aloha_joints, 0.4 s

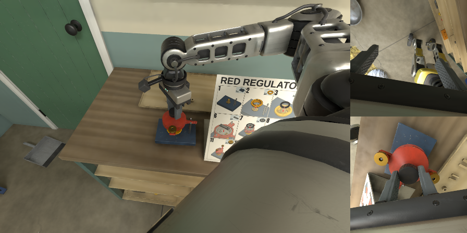R joints 75 67 -90 118 -102 81 152, 369 -277 936, 0 0 -100, 99 -17 0, 36. L joints -3 124 36 118 -45 98 -137, 292 278 1247, 0 0 -100, 0 -100 0, 110. Torso joints 475. Base. Head -41 51. Camera 98 -50 1342, 48 -41 -77, -65 -76 0
[-0.056, 2.167, 0.632, 2.054, -0.783, 1.703, -2.388, 1.00, 1.310, 1.174, -1.564, 2.067, -1.773, 1.415, 2.647, 0.33, 0.475, 0.000, 0.000, 0.000, -0.708, 0.886]

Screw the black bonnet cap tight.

[-0.056, 2.167, 0.632, 2.055, -0.783, 1.703, -2.387, 1.00, 1.310, 1.174, -1.563, 2.067, -1.773, 1.415, 2.647, 0.46, 0.475, 0.000, 0.000, 0.000, -0.707, 0.886]
